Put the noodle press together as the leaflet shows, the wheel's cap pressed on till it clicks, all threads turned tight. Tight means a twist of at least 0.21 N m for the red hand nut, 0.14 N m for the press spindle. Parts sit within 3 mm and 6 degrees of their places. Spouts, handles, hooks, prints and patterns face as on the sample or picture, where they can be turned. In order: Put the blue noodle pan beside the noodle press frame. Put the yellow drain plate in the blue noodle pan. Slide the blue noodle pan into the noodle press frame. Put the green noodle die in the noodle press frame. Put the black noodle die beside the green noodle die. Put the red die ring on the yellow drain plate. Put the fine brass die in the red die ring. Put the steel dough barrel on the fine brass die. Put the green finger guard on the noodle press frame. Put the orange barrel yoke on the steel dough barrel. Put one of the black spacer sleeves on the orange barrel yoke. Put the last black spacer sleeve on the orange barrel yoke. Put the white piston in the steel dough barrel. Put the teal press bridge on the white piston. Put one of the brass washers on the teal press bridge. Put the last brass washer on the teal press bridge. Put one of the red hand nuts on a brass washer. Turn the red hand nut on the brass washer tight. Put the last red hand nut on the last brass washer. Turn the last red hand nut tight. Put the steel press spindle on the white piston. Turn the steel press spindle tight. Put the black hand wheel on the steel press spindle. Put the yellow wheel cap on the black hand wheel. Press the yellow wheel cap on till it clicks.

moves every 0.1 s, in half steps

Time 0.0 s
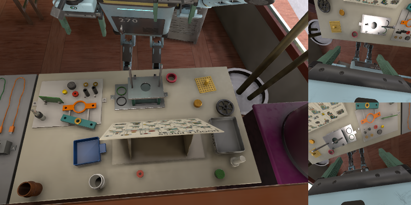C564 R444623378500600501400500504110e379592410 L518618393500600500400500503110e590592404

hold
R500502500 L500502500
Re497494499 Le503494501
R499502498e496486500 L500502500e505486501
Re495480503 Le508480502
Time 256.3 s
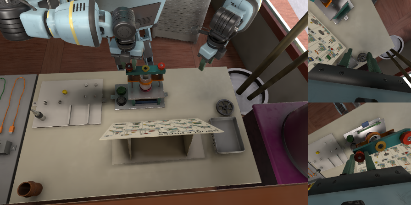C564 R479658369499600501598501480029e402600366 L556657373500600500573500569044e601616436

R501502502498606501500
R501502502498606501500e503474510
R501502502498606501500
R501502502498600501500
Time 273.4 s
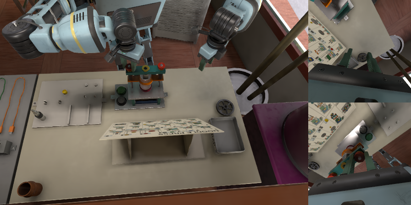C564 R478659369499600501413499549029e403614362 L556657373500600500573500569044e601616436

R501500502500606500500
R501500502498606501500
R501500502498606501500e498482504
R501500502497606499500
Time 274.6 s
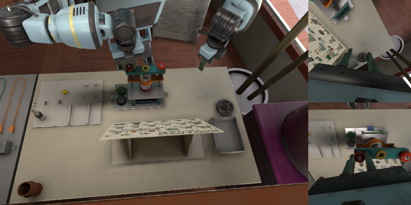C564 R479659369499600501598501520029e402605365 L556657373500600500573500569044e601616436

R501500502498606501500
R501500502498606501500
R501500502498606501500e502476508
R501500502498606501500
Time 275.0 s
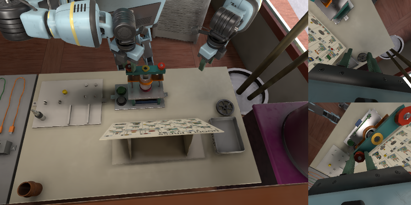C564 R479659369499600500582501443029e402600367 L556657373500600500573500569044e601616436

R501500502500608500500
R501500502500600500500
R501500502500562500500e502480508
hold
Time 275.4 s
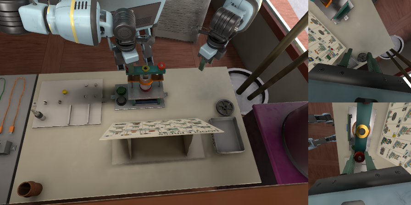C564 R479659369499600500538501407029e403596368 L556657373500600500573500569044e601616436

hold
R501500502500500500500
hold
R501500502500492500510
R501500502500452500500
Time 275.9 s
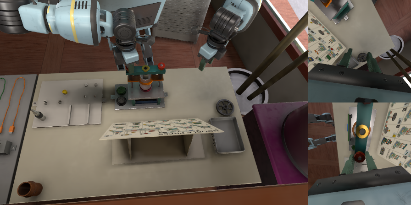C564 R479659369499600500544501410038e403596368 L556657373500600500573500569044e601616436

R500500500500410500500
R499500498500394500500
R499500498500390500500
R500500500500390500500
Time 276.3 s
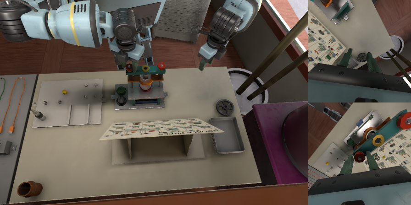C564 R479659369499600500595501469039e402601366 L556657373500600500573500569044e601616436

R500500500500390500500e501516495
R500500500500390500500
R500500500500390500500
R500502500501390502500
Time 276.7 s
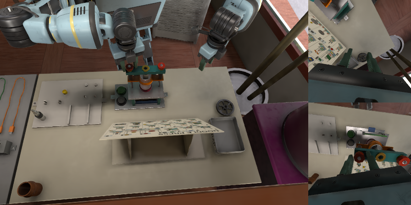C564 R479659369499600500587501549039e402605365 L556657373500600500573500569044e601616436

R500500500500390500500e504516495
R500500500500390500500
R500500500500390500500
R500500500502390499500e498514497
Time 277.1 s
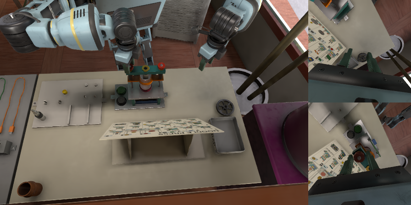C564 R479659369499600500522500598039e403609364 L556657373500600500573500569044e601616436

R500500500501392502500
R500500500500390500500
R501500502500390500500
R500500500500390500500e501512497
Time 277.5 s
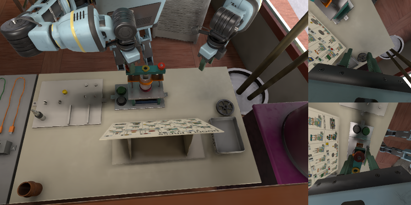C564 R479659369499600500442499582039e403613363 L556657373500600500573500569044e601616436

R500500500501390502500
R500500500501390502500
R500500500500390500500e499510498
R500500500502390499500
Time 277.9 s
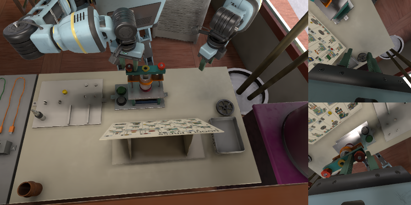C564 R479659369499600500401499512039e404615362 L557657373500600500573500569044e601616436

R500500500502390499500
R500502500501390502500
R500500500500392500500e503510498
R500500500500392500500
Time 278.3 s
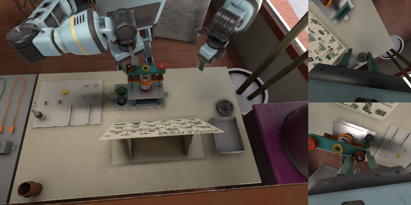C564 R479659369499600501424500435039e404618362 L557657373500600500573500569044e601616436

R500500500500394500500
R500500500500410500500
R500500500500442500461
R500500500500508500500e498494501
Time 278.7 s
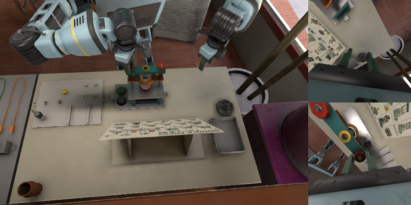C564 R479659369499600500468500405030e405621361 L556657373500600500573500569044e601616436

R500500500500574500500e499484503
R501500502500604500500
R501500502500608500500
R501500502500608500500
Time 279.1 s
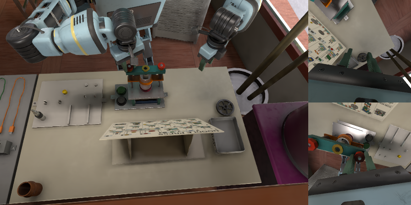C564 R479659369499600500412499453029e404618362 L556657373500600500573500569044e601616436

R501500502500608500500e499484503
R501500502500608500500
R501500502500610500500
R501500502500610500500e499486503
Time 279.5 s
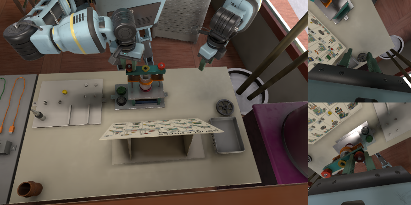C564 R478659369499600500405499532029e403616362 L556657373500600500573500569044e601616436

R501500502500608500500
R501500502500608500500e502482503
R501500502498608501500
R501500502498608501500
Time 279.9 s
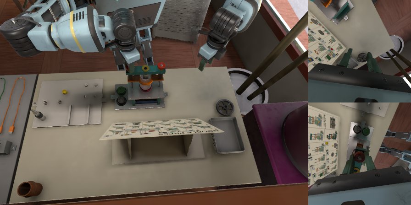C564 R478659369499600500458499591029e403612363 L556657373500600500573500569044e601616436

R501500502500608500500e500482504
R501500502500606500500
R501500502500602500500
R501500502500584500500
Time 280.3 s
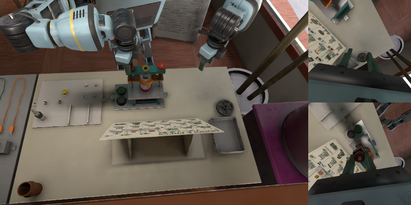C564 R478659369499600501533500594029e403609364 L556657373500600500573500569044e601616436

R501500502500562500500e499486503
R501500502500550500500
R501500502498548501500
R501500502498550501500
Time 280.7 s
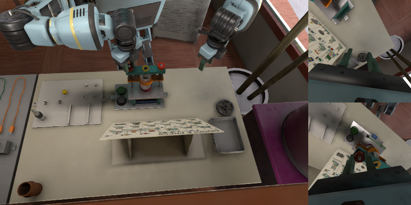C564 R478659369499600500567500574029e402607364 L556657373500600500573500569044e601616436

R501500502500550500500
R501500502500548500500
R501500502500548500500
R501500502500550500500e500486504
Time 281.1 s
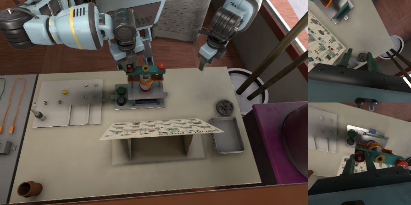C564 R478659369499600501589501545029e402606365 L556657373500600500573500569044e601616436

R501500502498550501500
R501500502498550501500
R501500502500550500500
R501500502500550500500
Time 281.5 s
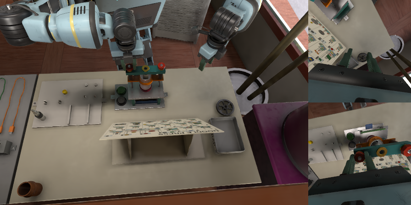C564 R479659369499600500599501510029e402604365 L556657373500600500573500569044e601616436

R501500502500548500500
R501500502500536500500
R501500502500524500500
R501500502500520500500
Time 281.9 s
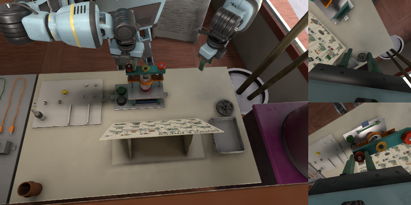C564 R479659369499600500599501487029e402603366 L556657373500600500573500569044e601616436

R501500502500518500500
R501500502500518500500
R501500502500518500500
R501500502500518500500
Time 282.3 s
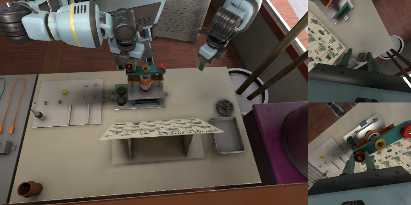C564 R479659369499600500597501475029e402602366 L556657373500600500573500569044e601616436

R500500500500518500500
R500500500500518500500
R500500500500520500500
R500500500500520500500e502490503
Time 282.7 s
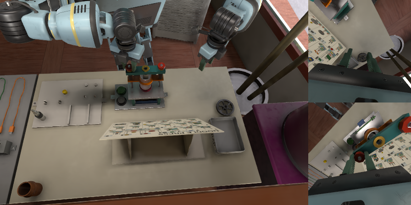C564 R479659369499600500593501463029e402602366 L556657373500600500573500569044e601616436

R500500500500520500500
R500500500500520500500
R500500500500520500500
R500500500500498500500
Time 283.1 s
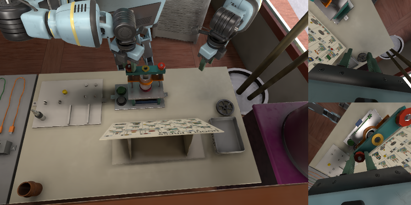C564 R479659369499600500589501454029e402600366 L556657373500600500573500569044e601616436

R500500500500490500500
hold
hold
hold
R500500500500530500500
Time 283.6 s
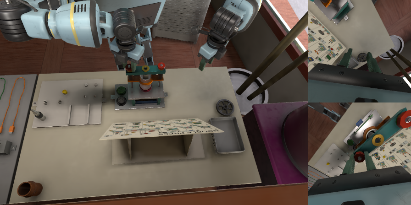C564 R479659369499600500589501455029e402601366 L556657373500600500573500569044e601616436

R500500500500558500500
R500500500500548500500
hold
hold
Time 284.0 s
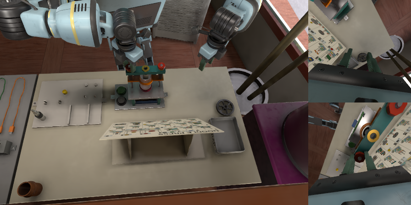C564 R479659369499600500575501434029e402600367 L557657373500600500573500569044e601616436

hold
R500500500500504500514
hold
hold
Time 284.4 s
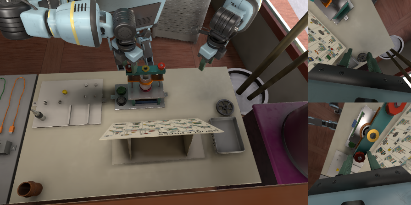C564 R479659369499600500574501433043e402599367 L556657373500600500573500569044e601616436

hold
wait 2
R500492500 L496498500500496500500
R500484500 L491498501500490500500
R500468500 L483496498500480500500
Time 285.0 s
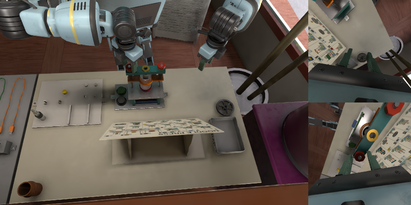C564 R479657369499600500574501433043e402599367 L556656373500600500570500571044e601616435

R496456498500496500500 L476496498500472500500
R480460493500486500500 L472494500500466500500
R461476488500474500500 L469494499500464500500
R449494483500468500500e452508509 L468492497500464500500
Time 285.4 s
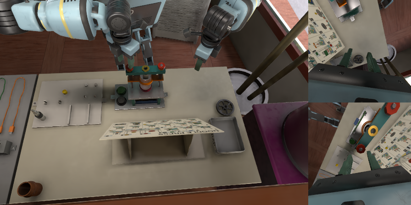C564 R475650368499600500581501441043e398597369 L550655373500600500551500586044e598615433

R442510480500466500500e446516510 L468492497500462500500
R441520481500464500500 L469494499500462500500
R442528480500464500500 L469494499500464500500e483484487
R445528481500464500500 L467492498500464500500
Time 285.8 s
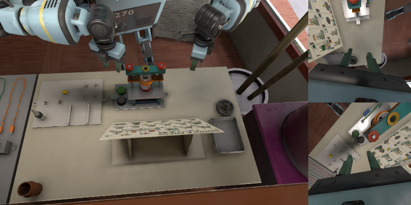C564 R462653363500600500594501465043e385602371 L543654373500600500524500597044e595612429

R445532481501464502500 L469494499500462500503
R445534481501464502500 L469496499500462500500
R446532483500464500500 L469492499500464500500
R446530483500464500500 L469492499500464500500
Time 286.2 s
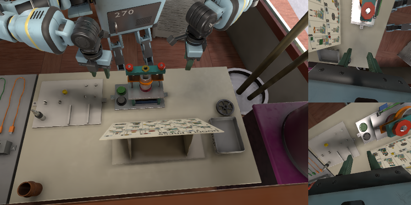C564 R450661359499600501600501492043e375609374 L536652372500600500496500600047e591610426

R445528481500466500500 L469492499500462500500
R448526482500468500500 L469494499500462500500e482484489
R454524485498470501500 L469494499500464500500
R467518491498478501500 L468494497501464502500
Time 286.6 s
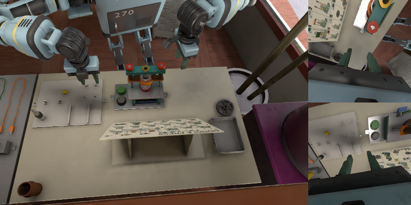C564 R438666355499600501599501516043e366615379 L529651372501600500468500595047e586607424

R480510493500488500500 L468494497501462502503
R491504496500494500500 L469494499500462500500
R499502498500498500500 L469492499500464500500
R500500500 L469492499500464500500
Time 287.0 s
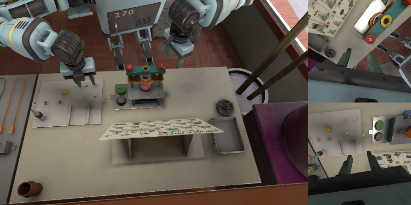C564 R436668355499600500597501523043e364617380 L522649372500600500442500582050e582605421

L469494499500462500500e477480492
Re502492503 L469494499500464500500
L469494499500464500500
L471494498500466500500
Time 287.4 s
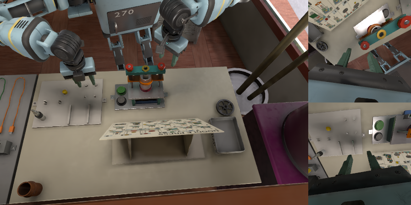C564 R436668355499600500597501522043e364615380 L515648372500600500422500562050e577601419

L474496499500468500500
L481498499498478501500
L488504500500488500500
L496508500500494500500
